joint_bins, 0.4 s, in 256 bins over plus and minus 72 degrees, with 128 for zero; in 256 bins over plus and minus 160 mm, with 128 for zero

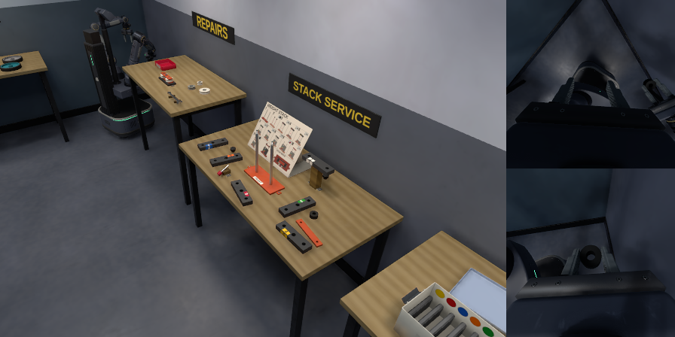R joints -6 13 12 122 32 28 98, 400 -9 674, 24 67 -70, 94 -34 0, 39. L joints -14 -3 3 90 -19 98 44, 341 240 835, 0 0 -100, 47 -88 0, 62. Torso joints 148. Base. Camera -1716 -3317 1897, 62 53 -58, 65 -76 0

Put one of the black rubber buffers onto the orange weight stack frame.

128 128 129 128 128 128 128 87 128 128 128 128 128 128 128 143 156 128 128 128
